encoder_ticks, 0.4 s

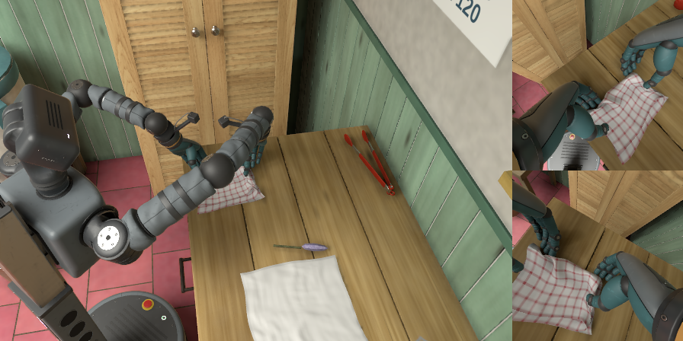R joints 115 23 -137 53 144 -71 -27, 525 -183 884, -42 -17 -89, 65 63 -42, 44, tips 15 17 124, 21 76 125, 4 76 125, -12 76 122, -28 78 109. L joints 100 20 -95 104 80 -66 129, 429 -95 887, -18 -65 -74, -80 -34 49, 44, tips 15 -17 124, 21 -76 126, 4 -77 125, -12 -80 121, -27 -84 108. Torso joints 608. Camera -163 -738 1879, 53 39 -75, 60 -80 0
3356,2311,491,2651,3685,1236,1739,44,15,17,124,21,76,125,4,76,125,-12,76,122,-28,78,109,3186,2273,965,3226,2953,1303,3510,44,15,-17,124,21,-76,126,4,-77,125,-12,-80,121,-27,-84,108,608

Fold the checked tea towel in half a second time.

3288,2311,643,2473,3588,1147,1684,44,16,17,124,20,76,125,4,77,125,-12,75,122,-28,78,109,3271,2316,970,3374,2935,1210,3634,45,15,-17,124,21,-76,126,4,-77,125,-13,-81,122,-27,-80,109,610
